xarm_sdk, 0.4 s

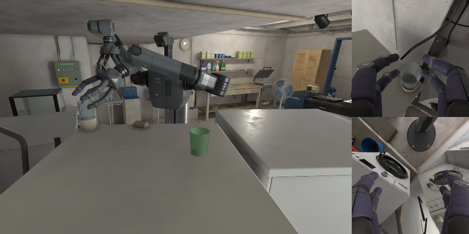R 379 -233 1539, 0 0 -100, 0 100 0, 151, tips 22 -87 176, 22 87 176, -22 87 176, -22 -87 176. L 798 -23 1487, 80 -34 -49, -34 -94 8, 54, tips 22 37 176, 22 -37 176, -22 -37 176, -22 36 176. Camera 1338 590 1655, -88 -36 -31, -38 92 1
right.set_servo_cartesian([378.8, -233.4, 1538.6, -180.0, 0.0, 180.0])
right.set_gripper_position(850)
right.move_thumb(22.1, -87.4, 176.0)
right.move_index(22.1, 87.2, 176.1)
right.move_middle(-22.1, 87.2, 176.1)
right.move_ring(-22.1, -87.2, 176.1)
left.set_servo_cartesian([797.9, -23.3, 1487.0, 170.3, -59.9, -11.8])
left.set_gripper_position(305)
left.move_thumb(22.1, 36.7, 175.7)
left.move_index(22.1, -36.8, 176.1)
left.move_middle(-22.1, -37.0, 175.8)
left.move_ring(-22.1, 36.5, 176.1)

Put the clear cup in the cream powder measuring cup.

right.set_servo_cartesian([378.9, -233.7, 1538.5, -180.0, 0.0, 180.0])
left.set_servo_cartesian([794.4, -33.2, 1476.0, 180.6, -60.2, -20.8])
left.set_gripper_position(304)
left.move_thumb(22.1, 37.2, 176.0)
left.move_index(22.1, -36.4, 176.5)
left.move_middle(-22.1, -31.1, 174.9)
left.move_ring(-22.1, 32.2, 174.9)
